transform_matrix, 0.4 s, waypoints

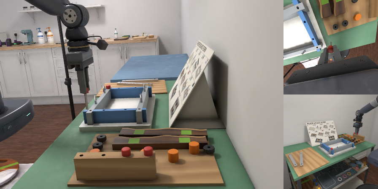R 453 -14 175, 0 -1 -100, 1 -100 1, 19. Base. Camera 736 -790 379, -12 95 -28, 99 11 -7
matrix: 1.000 0.010 0.004 0.453 0.010 -1.000 -0.007 -0.014 0.003 0.007 -1.000 0.175; gripper: 0.019
base: 0.000 0.000 0.000

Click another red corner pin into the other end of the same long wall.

matrix: 1.000 0.011 0.003 0.434 0.011 -1.000 0.000 0.063 0.003 0.001 -1.000 0.158; gripper: 0.000
